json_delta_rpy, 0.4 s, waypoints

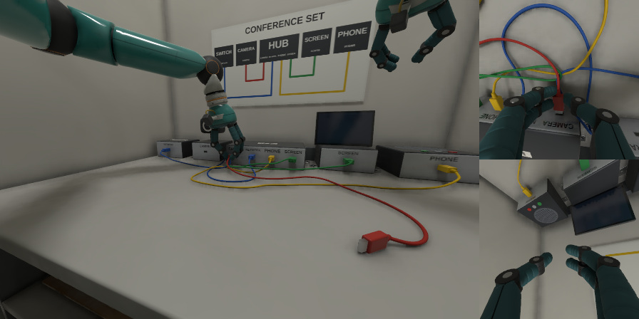R 682 13 1120, 77 -13 -63, 17 99 0, 20, tips 0 -19 145, 12 18 147, -12 18 147. L 534 378 893, 20 -11 -97, -21 96 -16, 9, tips 0 14 144, 12 -11 145, -12 -15 146. Base. Head 38 12. Camera 171 57 981, 77 60 -21, 62 -79 0

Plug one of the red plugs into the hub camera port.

{"right": {"position": {"x": 0.1, "y": -0.1, "z": 0.0}, "thumb": {"thumb_x": 0.0, "thumb_y": -0.1, "thumb_z": -0.3}, "index": {"index_x": 0.0, "index_y": -0.2, "index_z": -0.2}, "middle": {"middle_x": 0.0, "middle_y": -0.3, "middle_z": -0.2}}, "left": {"position": {"x": 10.6, "y": 3.3, "z": 0.6}, "grip": 0.00, "thumb": {"thumb_x": 0.0, "thumb_y": -16.8, "thumb_z": -7.9}, "index": {"index_x": 0.0, "index_y": 12.4, "index_z": -5.4}, "middle": {"middle_x": 0.0, "middle_y": 13.6, "middle_z": -5.4}}, "base": {"forward": -0.1, "left": 0.1, "turn_left": 0.0}}
